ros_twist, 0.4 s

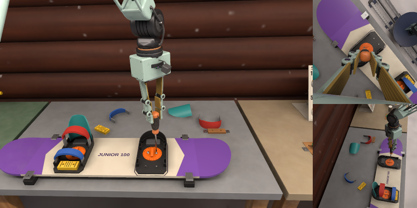R 620 -317 246, -5 -3 -100, -65 76 1, 32. Camera -93 -367 717, 86 5 -51, 4 -100 -3

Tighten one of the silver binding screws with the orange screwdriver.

twist: {linear: {x: -0.003, y: 0.003, z: -0.001}, angular: {x: 0.00, y: 0.00, z: 1.54}}
gripper: {position: 0.017}
